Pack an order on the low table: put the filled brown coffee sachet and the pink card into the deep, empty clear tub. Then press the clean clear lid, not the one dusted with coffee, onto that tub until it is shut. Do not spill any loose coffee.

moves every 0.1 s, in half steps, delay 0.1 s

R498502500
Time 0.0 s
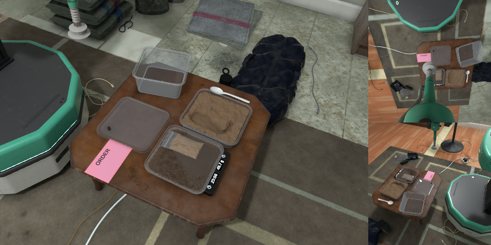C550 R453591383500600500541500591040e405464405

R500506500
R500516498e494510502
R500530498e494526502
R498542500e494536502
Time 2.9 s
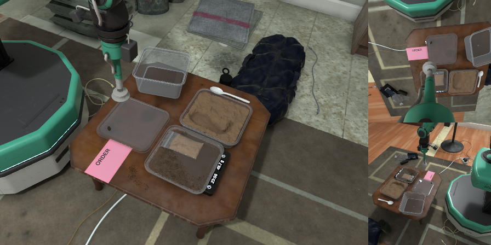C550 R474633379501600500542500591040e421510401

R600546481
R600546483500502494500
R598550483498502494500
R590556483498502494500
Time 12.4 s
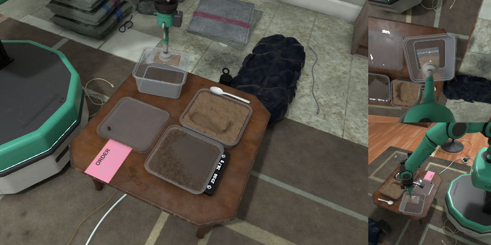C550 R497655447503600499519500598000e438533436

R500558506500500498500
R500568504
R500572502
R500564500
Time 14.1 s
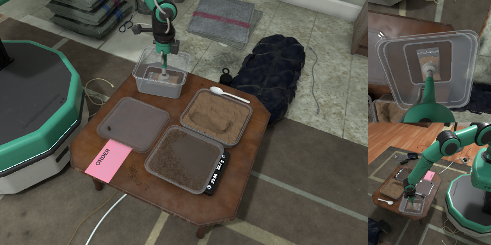C550 R497679448503600499519500598040e442553438

R500442500
R498426496
R494412484
R485412464500502502500
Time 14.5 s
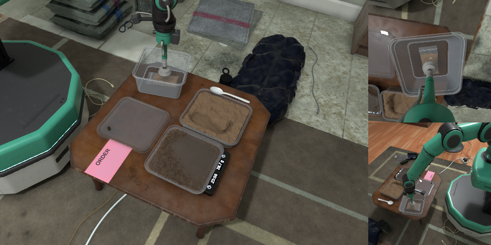C550 R497668448504600499519500598040e440542437

R472438439500504502500
R464468415500508502500
R457494401500510502500
R459504399500508502500
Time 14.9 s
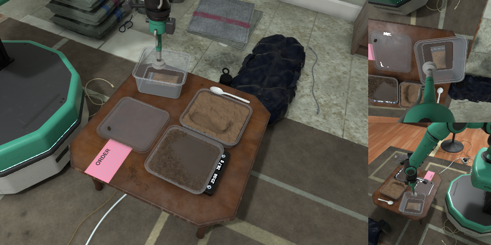C550 R491654436503600500522500598040e436528430

R457510399500508502500
R459510399500510502500
R459510399500510502500
R457510399498508502500
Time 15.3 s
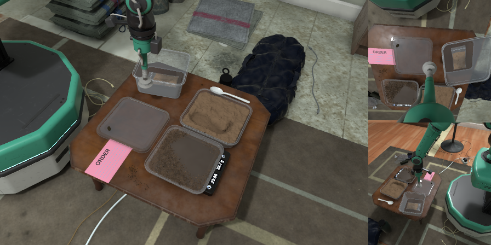C550 R482655414502600500529499596040e433524417

R457510401498508502500
R459510401498508502500
R459510399500508500500
R457512399500510500500
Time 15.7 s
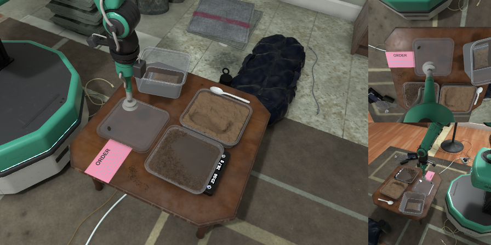C550 R473657392501600500535499594040e430524404

R459516401498510502500
R461524407498508502500
R470540427
R479556451498502500500
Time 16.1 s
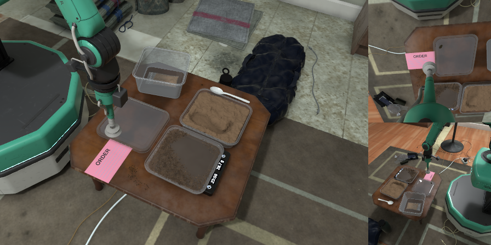C550 R464660371500600501541499591040e426526391

R489556474
R496544488
R498524496
hold
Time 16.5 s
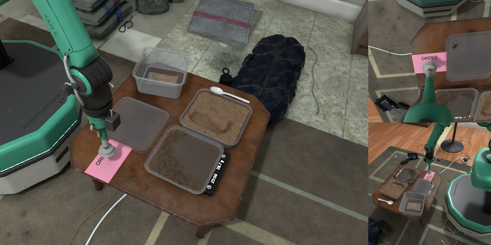C550 R461671364500600500542500591040e427535385

R500502500
hold
R500504500
R500514500
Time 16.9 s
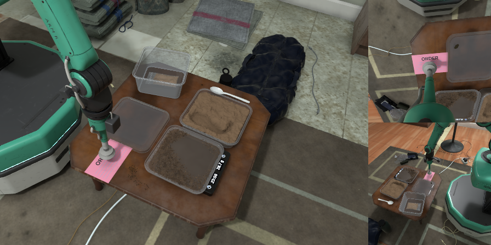C550 R461672364500600500542500591040e427536385

R502526502
R504534502
R504538500
R502534500
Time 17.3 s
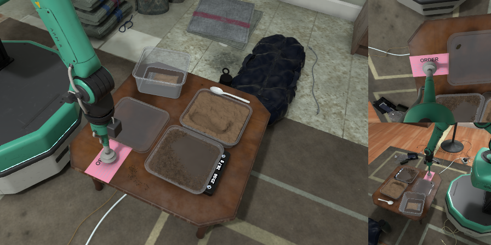C550 R461678364500600500542500591040e429540385

R500526500
R500518500
R498514500
hold
